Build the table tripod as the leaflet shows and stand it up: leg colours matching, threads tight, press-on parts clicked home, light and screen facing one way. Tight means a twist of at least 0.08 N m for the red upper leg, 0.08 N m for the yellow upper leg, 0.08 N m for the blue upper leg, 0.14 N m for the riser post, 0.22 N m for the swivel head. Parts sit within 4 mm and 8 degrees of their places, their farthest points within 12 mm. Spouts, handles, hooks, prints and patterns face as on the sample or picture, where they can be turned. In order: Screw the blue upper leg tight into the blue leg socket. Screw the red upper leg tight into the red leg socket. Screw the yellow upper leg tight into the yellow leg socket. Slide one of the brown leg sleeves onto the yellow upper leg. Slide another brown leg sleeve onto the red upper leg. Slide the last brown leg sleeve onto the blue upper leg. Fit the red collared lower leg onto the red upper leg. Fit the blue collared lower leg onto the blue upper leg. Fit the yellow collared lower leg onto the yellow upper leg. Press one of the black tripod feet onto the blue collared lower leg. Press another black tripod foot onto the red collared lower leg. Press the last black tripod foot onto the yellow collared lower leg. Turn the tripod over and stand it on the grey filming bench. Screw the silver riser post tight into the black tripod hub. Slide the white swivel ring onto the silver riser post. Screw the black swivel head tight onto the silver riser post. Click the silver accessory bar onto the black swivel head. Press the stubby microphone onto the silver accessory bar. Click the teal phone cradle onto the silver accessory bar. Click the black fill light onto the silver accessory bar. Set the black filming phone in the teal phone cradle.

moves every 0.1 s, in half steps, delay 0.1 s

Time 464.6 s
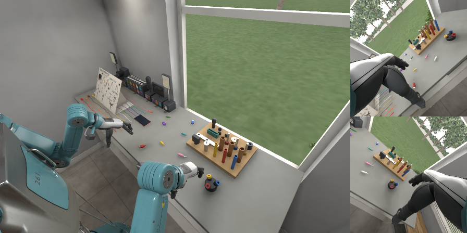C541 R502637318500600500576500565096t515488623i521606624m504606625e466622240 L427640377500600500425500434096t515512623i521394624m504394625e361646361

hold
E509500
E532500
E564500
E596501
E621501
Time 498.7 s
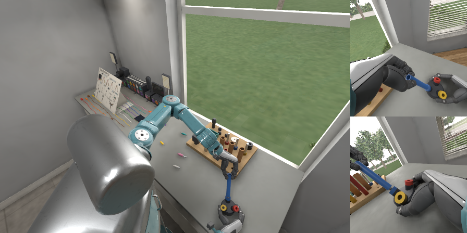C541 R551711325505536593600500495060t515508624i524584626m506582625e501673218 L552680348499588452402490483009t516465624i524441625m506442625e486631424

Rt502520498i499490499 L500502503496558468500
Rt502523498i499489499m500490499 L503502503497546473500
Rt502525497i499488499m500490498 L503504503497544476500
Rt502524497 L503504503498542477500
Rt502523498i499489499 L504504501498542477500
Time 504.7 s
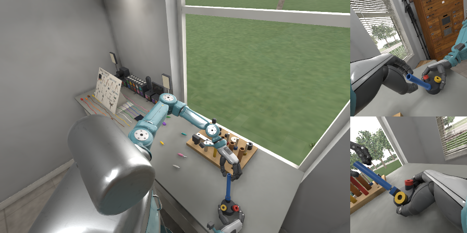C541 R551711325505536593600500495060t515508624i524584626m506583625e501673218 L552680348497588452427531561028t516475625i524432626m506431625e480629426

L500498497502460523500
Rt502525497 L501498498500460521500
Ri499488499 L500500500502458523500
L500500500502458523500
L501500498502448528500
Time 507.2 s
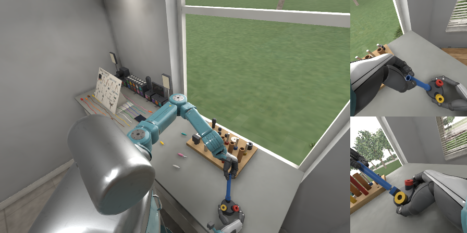C541 R551711325505536593600500495060t515508625i524584625m506583625e501673218 L552680347497588453415473455011t516466624i524440625m506439625e494627421

Rt502525497 L499500502497582455500t500484495i499507498m500508497
Rt502524497i499488499 L499502502496570462500t500485495
Rt502523497m500490498 L500500503496554470500t499487495m499507497
L502500501497544476500t499489496i499505498m499506497
L502500501498542477500t499491497i499504499m500505498
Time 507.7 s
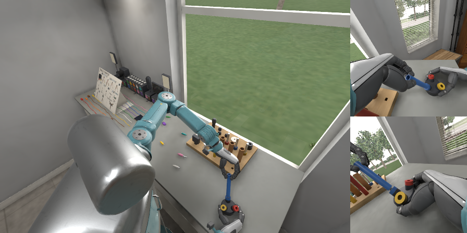C541 R551711325505536593600500495060t515508624i524584625m506582625e501673218 L552680347496588453403508523009t516464624i524441625m506440625e480627427

Rt501521498i499489499m500491498 L500500503498542477500t498492497i499503499
Rt501520498i499490499 L500500503500542476500
Rt501519499m500492499 L500500500500544476500t498492498
L501500498497544476500
Rt501520498 L500500500497544476500
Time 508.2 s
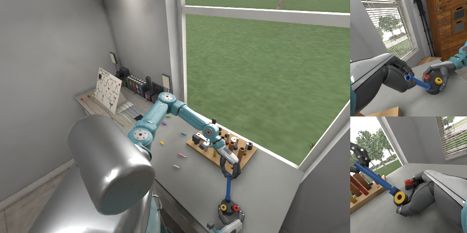C541 R551711325505536593600500495060t515508624i524584625m506582625e501673218 L552680348497588453423527557010t516465624i524441625m506440625e480628427

Rt501524497i499488499m500490498 L500500500498550472500t499492497m500504498e523530488
Rt501526497m500489498 L500500500499572462500t498493498i500502500m500504499
Rt501525497 L500502500496590452500t498494498m500503499
Rt502524497 L501500498496598446500t498495498
Rm499490498 L500500500497600445500t498496499i499501500e584528446
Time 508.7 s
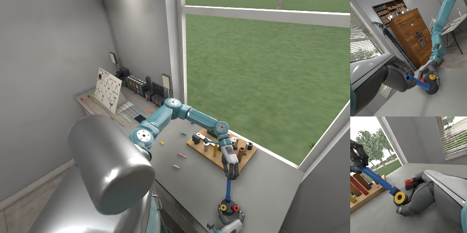C541 R551711325505536593600500495060t515508625i524584625m506582625e501673218 L552680348496588452479546586010t516465624i524441625m506439625e489636422

L500500500497602445500t498497499m500503499
Rt502523497 L501502498499600446500m500502499
L501502498499600446500t499497499i500500499e573494436
L501500498500600445500t499497499
Rt502522498i499489500m500491499 L501500498500600445500e552476449
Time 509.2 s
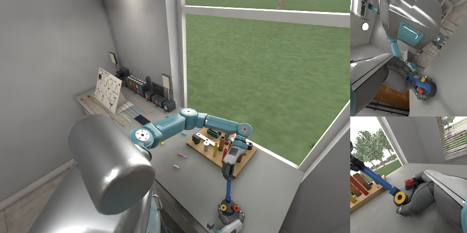C541 R551711325505536593600500495060t515508624i524584625m506582625e501673218 L552680348497587451574535557011t515466624i523441625m506439625e510641406

Rt501521498i499490500 L503500500500600445500t499493498i500502500m500503499
Rt501520498m500492499 L503500500500600445500t500489497i499504499m500505498
L501500498500594448500t500492498i499503499m500504499e513476488
Rt502521498i499489499m500491498 L501500498500576457500t500499500i500500499m500501500e508466499
L500500500501552472500t500502500i500499500m500499500
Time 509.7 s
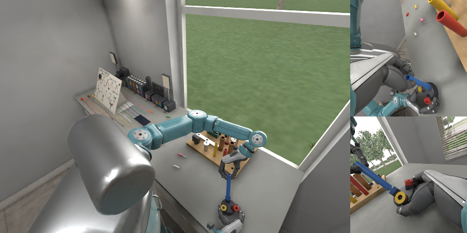C541 R551711325505536593600500495060t515508624i524584626m506583625e501673218 L553680348497588452595489473010t515465624i524441625m506439625e519636397

L502500501502526486500t499503500i500498500m500498500
Lt499503500i500497500m500497500
Lt499503500i500497500m500497500
Lt500505500i500495500m500495500
L500500500t500505500i500495501
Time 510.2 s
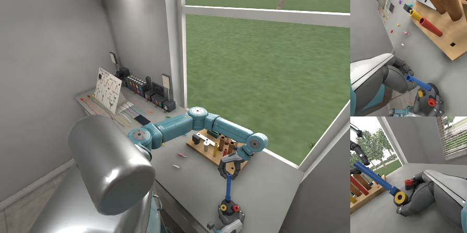C541 R551711325505536593600500495060t515508624i524584625m506583625e501674218 L553680348497588453584477450017t515469624i524437625m506436625e519633398

Lm500497500
hold
L500500500499486507500i500499500m500499500
Rt502520498i499490499 L500500500501464517500
L499500502502440531500
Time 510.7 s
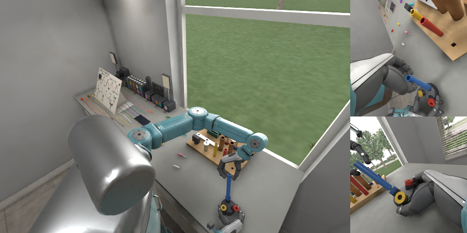C541 R551711325505536593600500495060t515508624i524584625m506583625e501674218 L553680348497588453586479454027t515474624i524433626m506432625e519633398

L499502502502418544500e493510508
L499502502502406549500
L499500502504404551500
L499500502502404552500
L500500500501402551500e450508552
